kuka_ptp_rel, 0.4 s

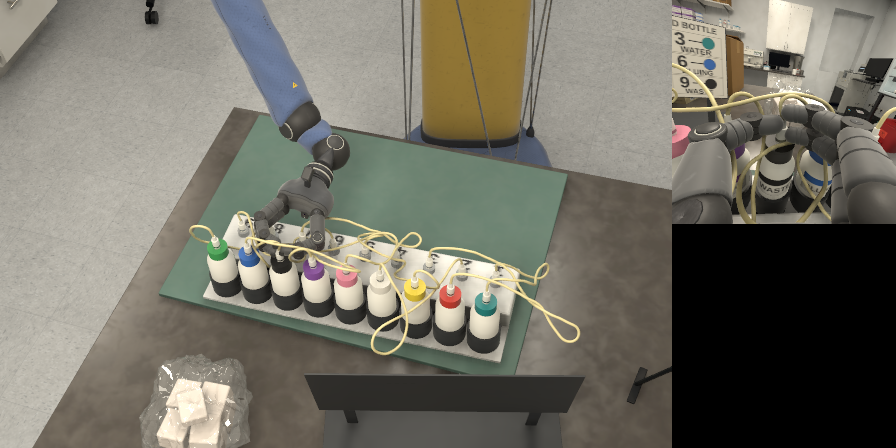R joints 98 37 -141 91 26 -69 -164, 1066 -372 179, 96 -29 -5, -29 -95 9, 0, tips 0 -12 158, 15 6 160, -15 12 161. Torso joints 787. Base. Camera 2120 -39 1548, -63 -13 -77, -10 99 -8

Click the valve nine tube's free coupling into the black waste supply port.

PTP_REL {A1 0.95, A2 -0.10, A3 -1.03, A4 0.44, A5 1.23, A6 -0.08, A7 -0.12}
